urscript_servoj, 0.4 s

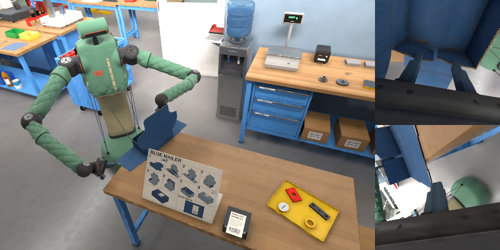R joints 78 33 -95 69 141 -76 -9, 861 -103 9, -41 71 -57, 29 -50 -82, 0. L joints 57 57 -58 115 75 -101 -7, 690 311 85, 0 0 -100, -86 -52 0, 57. Torso joints 624. Base. Camera 2010 25 1212, -72 25 -65, 36 93 -4
servoj([1.3532, 0.5821, -1.6594, 1.2028, 2.4643, -1.3273, -0.1551]) # right
rq_move(255) # right
servoj([0.9958, 0.9905, -1.0044, 2.0155, 1.3168, -1.7556, -0.1169]) # left
rq_move(124) # left
set_torso([0.624])
set_base([0.000, 0.000, 0.0000])

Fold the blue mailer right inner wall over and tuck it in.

servoj([1.3576, 0.5806, -1.6660, 1.2740, 2.4555, -1.2680, -0.1098]) # right
rq_move(254) # right
servoj([0.9900, 0.9909, -1.0090, 2.0159, 1.3081, -1.7489, -0.1184]) # left
rq_move(121) # left
set_torso([0.623])
set_base([0.000, 0.000, -0.0005])
